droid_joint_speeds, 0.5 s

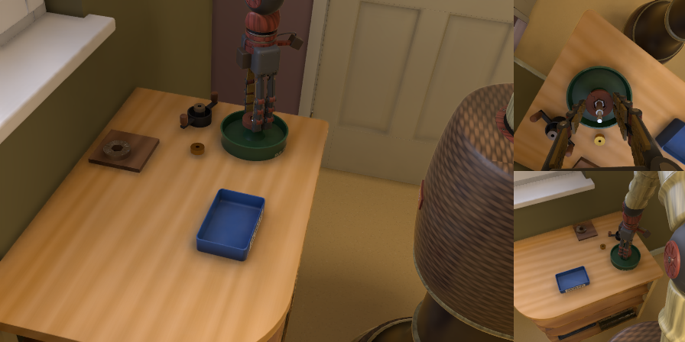R joints 18 30 38 84 0 28 -57, 569 -176 794, -1 0 -100, -63 78 1, 57. Torso joints 251. Base. Camera 349 854 1479, 15 -76 -63, -97 -25 7

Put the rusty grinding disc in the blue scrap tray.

[0.00, -0.03, -0.01, 0.01, 0.00, 0.02, 0.00, 0.63, 0.000, 0.000, 0.000, 0.000]
